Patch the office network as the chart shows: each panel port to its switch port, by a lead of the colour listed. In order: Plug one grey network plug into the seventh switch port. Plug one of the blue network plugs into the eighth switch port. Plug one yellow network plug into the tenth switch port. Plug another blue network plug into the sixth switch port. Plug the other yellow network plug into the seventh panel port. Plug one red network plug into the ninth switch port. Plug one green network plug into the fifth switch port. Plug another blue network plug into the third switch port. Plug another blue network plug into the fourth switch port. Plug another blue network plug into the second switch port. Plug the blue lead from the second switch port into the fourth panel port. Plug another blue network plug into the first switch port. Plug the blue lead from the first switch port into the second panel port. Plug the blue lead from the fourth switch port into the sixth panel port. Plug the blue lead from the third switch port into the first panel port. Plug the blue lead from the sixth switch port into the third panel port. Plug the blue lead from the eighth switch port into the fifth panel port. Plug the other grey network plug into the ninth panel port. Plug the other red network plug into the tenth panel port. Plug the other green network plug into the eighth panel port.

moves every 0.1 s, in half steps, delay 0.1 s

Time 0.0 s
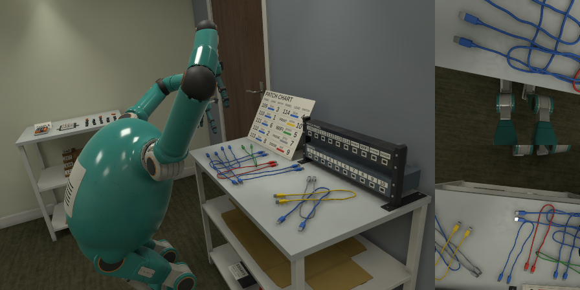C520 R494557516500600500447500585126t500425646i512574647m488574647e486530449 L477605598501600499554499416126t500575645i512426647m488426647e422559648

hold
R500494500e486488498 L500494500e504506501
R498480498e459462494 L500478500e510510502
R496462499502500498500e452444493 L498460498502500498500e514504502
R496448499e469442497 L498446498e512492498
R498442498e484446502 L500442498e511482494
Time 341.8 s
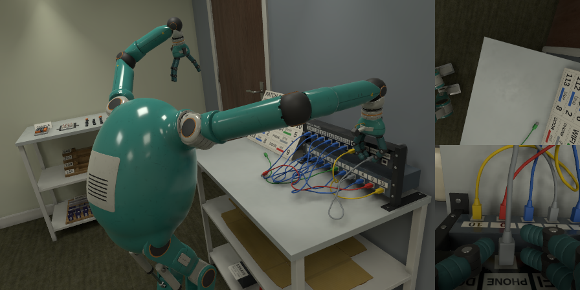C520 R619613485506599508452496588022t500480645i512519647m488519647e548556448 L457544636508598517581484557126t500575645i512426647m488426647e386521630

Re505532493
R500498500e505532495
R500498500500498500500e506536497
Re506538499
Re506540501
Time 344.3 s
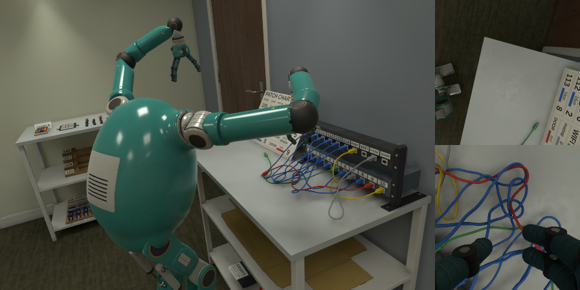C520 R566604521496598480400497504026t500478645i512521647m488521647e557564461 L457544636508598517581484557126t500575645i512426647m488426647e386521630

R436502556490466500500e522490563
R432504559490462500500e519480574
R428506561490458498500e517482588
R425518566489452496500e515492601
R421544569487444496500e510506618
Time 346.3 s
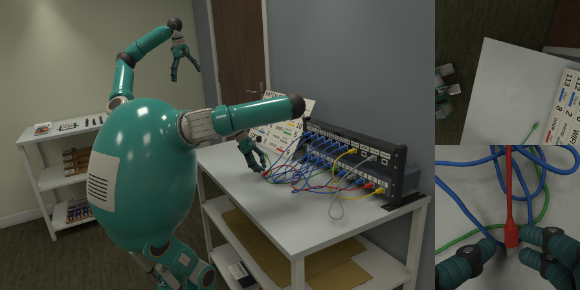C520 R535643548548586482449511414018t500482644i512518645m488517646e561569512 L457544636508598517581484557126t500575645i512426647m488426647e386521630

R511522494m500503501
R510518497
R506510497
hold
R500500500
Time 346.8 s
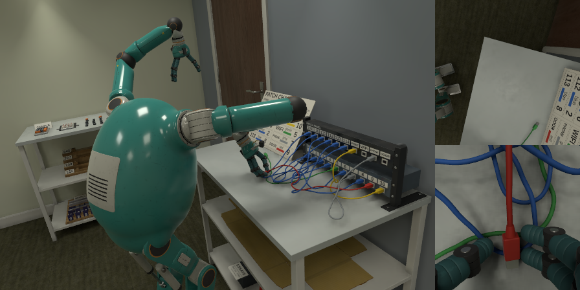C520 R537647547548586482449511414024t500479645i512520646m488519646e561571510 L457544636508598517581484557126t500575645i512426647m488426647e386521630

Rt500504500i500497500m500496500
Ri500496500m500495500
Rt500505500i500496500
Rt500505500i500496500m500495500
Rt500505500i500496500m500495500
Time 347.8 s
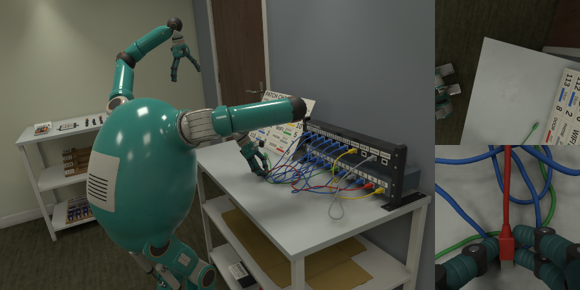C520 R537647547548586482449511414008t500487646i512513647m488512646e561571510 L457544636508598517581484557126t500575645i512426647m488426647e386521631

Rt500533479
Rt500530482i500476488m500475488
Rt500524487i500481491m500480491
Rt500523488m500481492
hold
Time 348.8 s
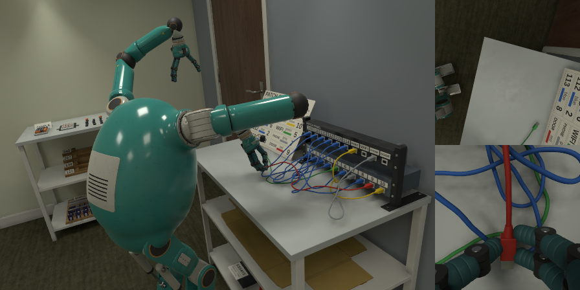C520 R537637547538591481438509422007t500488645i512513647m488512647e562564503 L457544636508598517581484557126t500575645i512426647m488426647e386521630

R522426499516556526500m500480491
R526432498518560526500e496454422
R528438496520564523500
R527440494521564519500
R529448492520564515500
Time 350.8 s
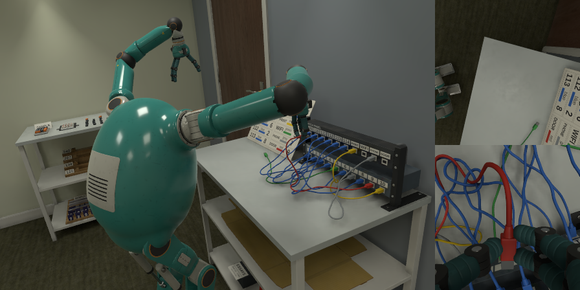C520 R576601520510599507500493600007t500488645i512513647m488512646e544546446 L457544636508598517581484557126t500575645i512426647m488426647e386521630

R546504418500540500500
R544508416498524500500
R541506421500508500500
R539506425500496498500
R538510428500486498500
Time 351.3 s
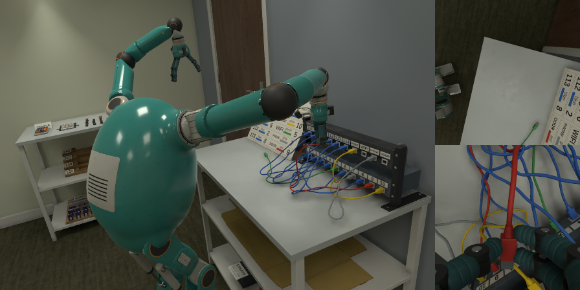C520 R586602500511599505520493598007t500488645i512513647m488512646e536545437 L457544636508598517581484557126t500575645i512426647m488426647e386520630

R539510434500478500500
R539510439500472500500
R540510443500468500500e495508493
R541512447500464500500e499510496
R540512454500462498500e504508501
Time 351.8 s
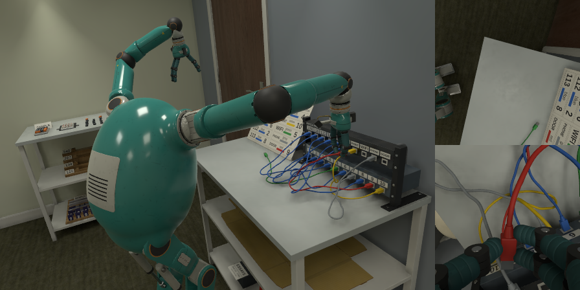C520 R598605481509599508493493599007t500488645i512513647m488512646e531546433 L457544636508598517581484557126t500575645i512426647m488426647e386521631

R540512460500462498500
R543514465500462500500
R545516475500468498500
R546518485500472498500
R545518493500478498500
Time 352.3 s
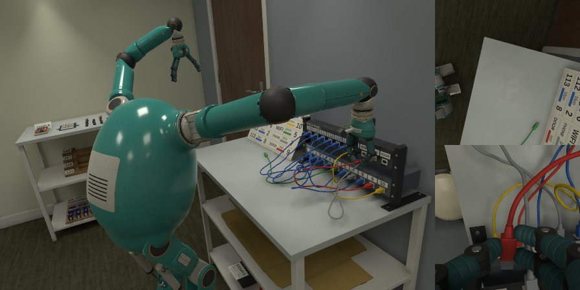C520 R609609472507599510462493592007t500488645i512513647m488512646e537547437 L457544636508598517581484557126t500575645i512426647m488426647e386521631

R544518499500484498500
R539514506
R534512511498496500500
R522506509
hold
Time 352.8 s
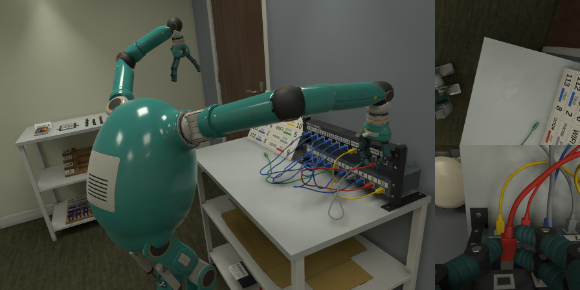C520 R619613474506599510455494589007t500488645i512513647m488512646e544549445 L457544636508598517581484557126t500575645i512426647m488426647e386521631

hold
hold
hold
R512502502500498500500
R523502505502494502500
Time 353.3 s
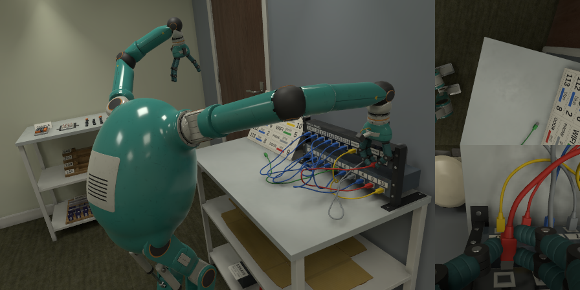C520 R620613474506599510454494589007t500488645i512513647m488512646e545549446 L457544636508598517581484557126t500575645i512426647m488426647e386521630

R521500505
R515500506
R517500507
R522500509
R522500509t500526485i500478489m500478489
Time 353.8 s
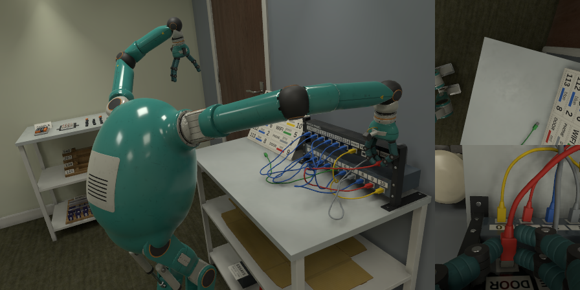C520 R624613475504599511453492588008t500488645i512513647m488512646e549550452 L456544636508598517581484557126t500575645i512426647m488426647e386521630

R517500507t500521489i500482492m500482492
R509502505t500507497i500494498m500494498
R500502502t500499500i500501500m500501500
R498502500t500498500i500502500m500502500
R496502499
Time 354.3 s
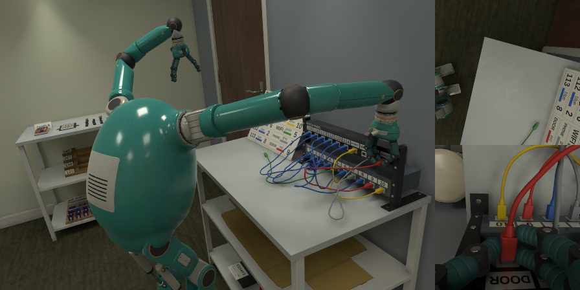C520 R624613475505599511452493588012t500486645i512516647m488514647e549550452 L457544636508598517581484557126t500575645i512426647m488426647e386521630

R493500497
R493500497
Ri500499500
hold
Rt500503501i500495500m500499500
Rt500504501i500494500
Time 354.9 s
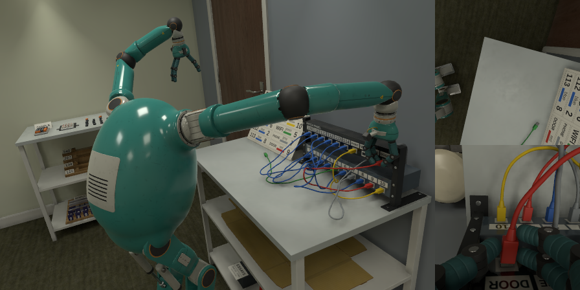C520 R623613475505599511452493588012t500486645i512516647m488515647e548550450 L457544636508598517581484557126t500575645i512426647m488426647e386521631

Rt500504500i500498499
Rt500511494i500490495m500490496
Rt500522487i500480490m500480491
Rt500532479i500471485m500472486
Rt500531480i500472486
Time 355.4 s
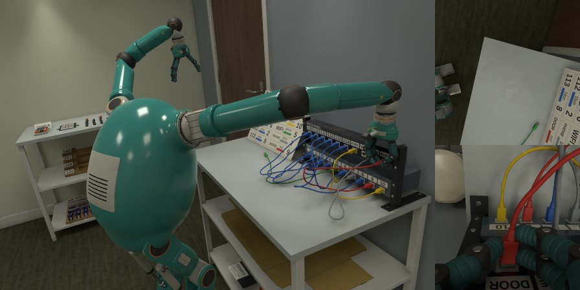C520 R623613475505599511452493588007t500489645i512514647m488513646e548550450 L457544636508598517581484557126t500575645i512426647m488426647e386521631

R511498504
R520498509
R522500511
hold
R505500503
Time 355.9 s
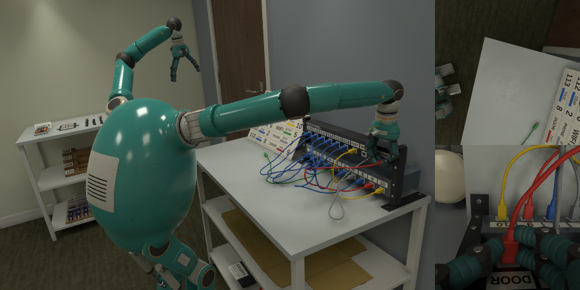C520 R625613475504599511453492588006t500490644i512513646m488513646e550551453 L456544636508598517581484557126t500575645i512426647m488426647e386521630

R494500499
R494500499
hold
hold
Rt500530481m500474487
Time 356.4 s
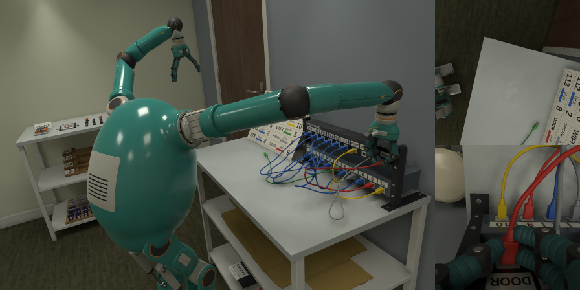C520 R624613475505599511453493588006t500490644i512513646m488513646e549550451 L457544636508598517581484557126t500575645i512426647m488426647e386521631

Rt500522487i500481491m500481491
Rt500505497i500495497m500495497
Rt500492501i500505500m500505500
Rt500490501i500507500m500507500
Rt500491501i500507501m500507501
Rt500495501i500504501m500504501
Rt500499500i500501500m500501500
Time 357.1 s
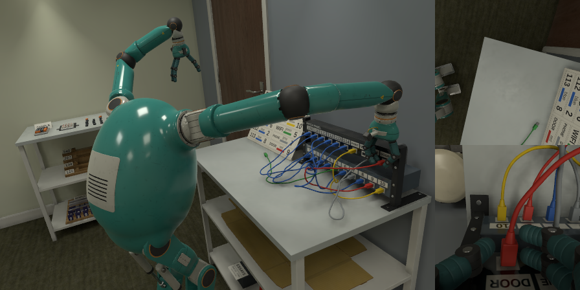C520 R624613475505599511452493588024t500479646i512520647m488520647e548550451 L457544636508598517581484557126t500575645i512426647m488426647e386521631

Rt500501500m500499500
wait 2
R489476496500498500500t500498500i500502500m500502500
R475452494498496500500t500498500
R453446497498490500500
R437458514498482500500
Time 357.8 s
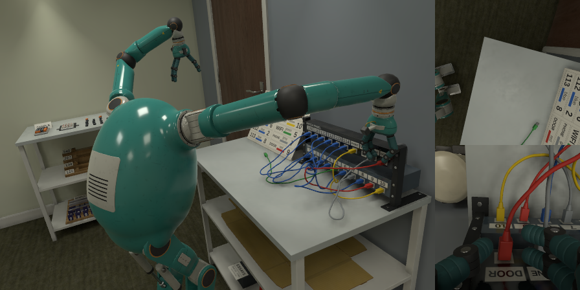C520 R618605475505599511449493586026t500478646i512521646m488521647e544548446 L457544636508598517581484557126t500575645i512426647m488426647e386521630

R434476546498480500500
R441490578498478502500
R446500595498478502500
R448502599500480502500
R448502599500480502500
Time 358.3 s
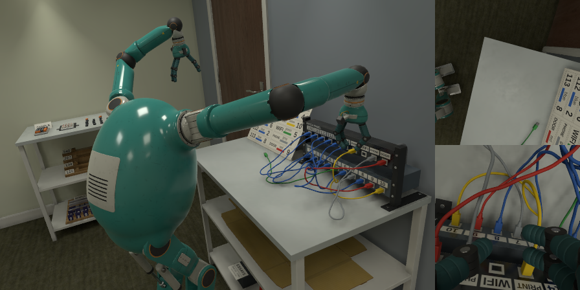C520 R604602492503600509435495576026t500478646i512521646m488521647e541547443 L457544636508598517581484557126t500575645i512426647m488426647e386521630

R448502599498478502500
R450502599498478500500
R448502601500480500500
R446502601500480500500
R448502601498478500500
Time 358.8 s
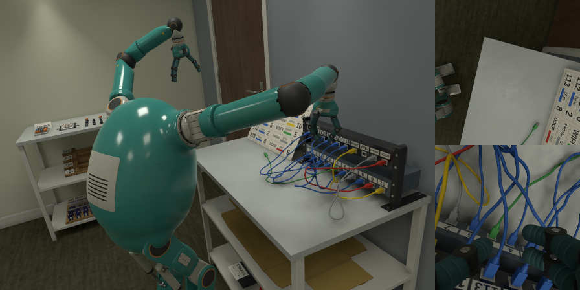C520 R589603522500600508420495560026t500478646i512521646m488521647e549548454 L457544636508598517581484557126t500575645i512426647m488426647e386521631

R449502603498478500500e530496564
R447502603498480502500
R447498603500478500500
R447504603498478500500
R447504605498478500500
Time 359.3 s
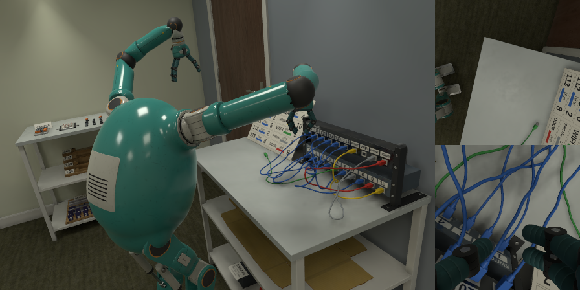C520 R576603548499600507410496544026t500478646i512521646m488521647e556547470 L457544636508598517581484557126t500575645i512426647m488426647e386521630

R445502607500478500500
R445502605500478500500e506498596
R445502605500478500500e499496603
R443506608500476498500e492498608
R445516605500476498500
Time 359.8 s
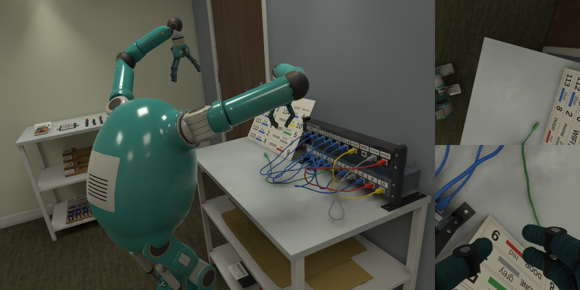C520 R561604577497600505403496525026t500478646i512521646m488521647e559548497 L457544636508598517581484557126t500575645i512426647m488426647e386521631

R452542596500476498500
R461568579500476500500
R470590559500476500500
R480598541500478498500
R484600531500480498500e490544540
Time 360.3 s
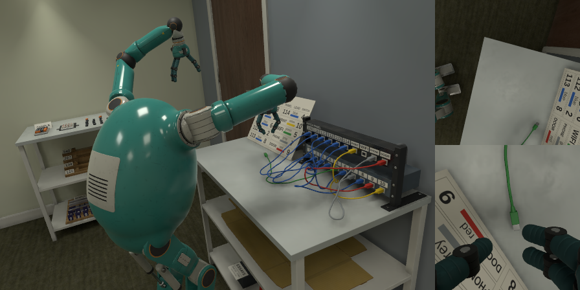C520 R550623600498600502400498500026t500478646i512521646m488521647e555558524 L457544636508598517581484557126t500575645i512426647m488426647e386521631

R485590524500482500500
R492552515
R499520504502496500500
hold
hold
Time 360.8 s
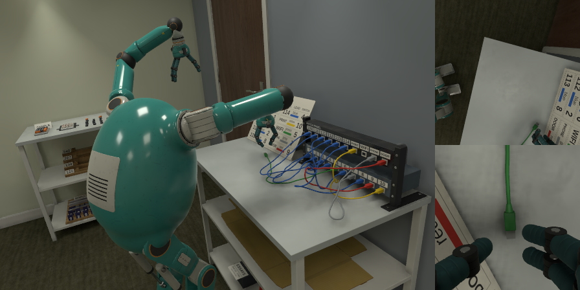C520 R548636603498600502400498491026t500478646i512521646m488521647e554564528 L457544636508598517581484557126t500575645i512426647m488426647e386521630

R497524496504500499500
R497546494506498499500
R499552494506498501500
R499542496506498501500
R500536498
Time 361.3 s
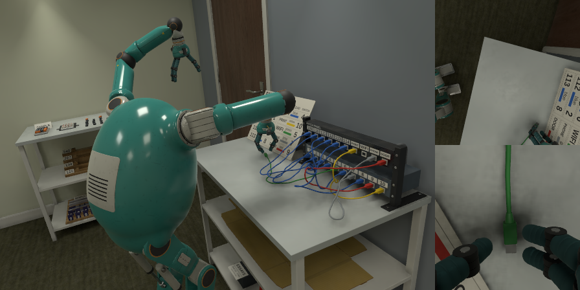C520 R548646602498600507401498490026t500478646i512521646m488521647e555569526 L457544636508598517581484557126t500575645i512426647m488426647e386521630

R500530500
R498518500
hold
hold
R500504500t500504500i500496500m500495500
hold
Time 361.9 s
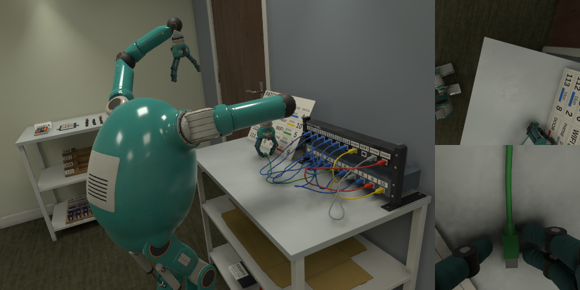C520 R547649602498600507401499490026t500478645i512521646m488521647e555571526 L457544636508598517581484557126t500575645i512426647m488426647e386521630

Rt500505500i500496500m500495500
Rt500504500i500496500m500494500
Rt500504500i500496500m500495500
Rt500504500i500496500m500494499
Rt500504500i500496500m500494499
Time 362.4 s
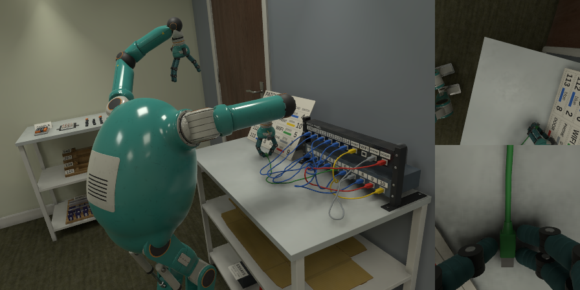C520 R548649602498600508401499490013t500484645i512515646m488513647e555571526 L457544636508598517581484557126t500575645i512426647m488426647e386521630

Rt500499500i500496500m500499500
Rt500506498i500496499m500496499
Rt500519492i500487495m500486494
Rt500530483i500479489m500477488
Rt500531481i500476488m500474486
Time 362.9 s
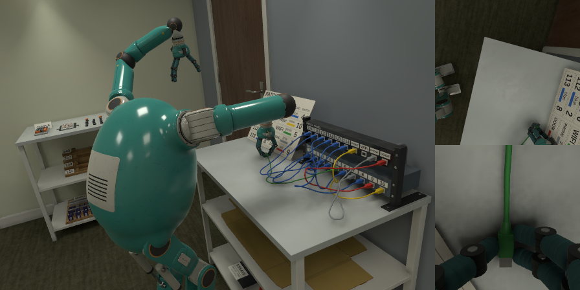C520 R547649602498600507401499490009t500485645i512513646m488511647e555571526 L457544636508598517581484557126t500575645i512426647m488426647e386521630

Rt500531481i500475487m500473485
Rt500530482
hold
Ri500476488
hold
R500498498
R486482490e503480493
R468464478500498502500
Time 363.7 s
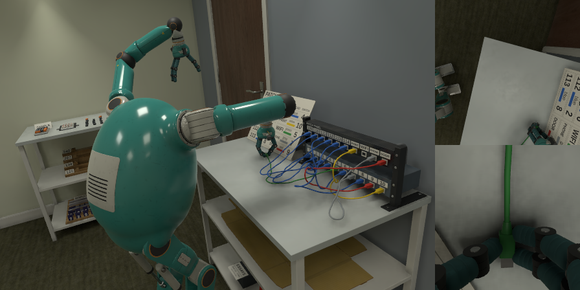C520 R547649602498600507401498490007t500487644i512512646m488511647e556569526 L457544636508598517581484557126t500575645i512426647m488426647e386521631

R450466463501490506500
R438480449499484508500
R432490441497482509500
R430492438496482511500e510490470
R431494432496482511500e511488464
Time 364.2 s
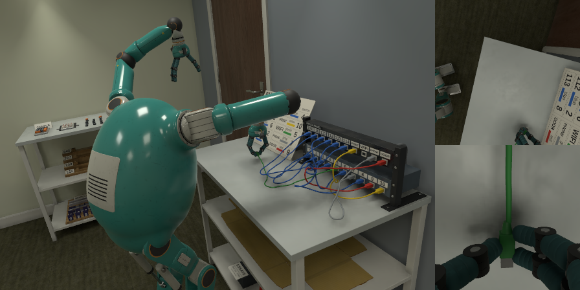C520 R531643590491599506403493478007t500487644i512512646m488511647e559565517 L457544636508598517581484557126t500575645i512426647m488426647e386521630

R436492427496482513500e512490458
R443494418496482513500e511492454
R448494413494482513500e511494450
R457494405494484515500e509494440
R467494402494486515500
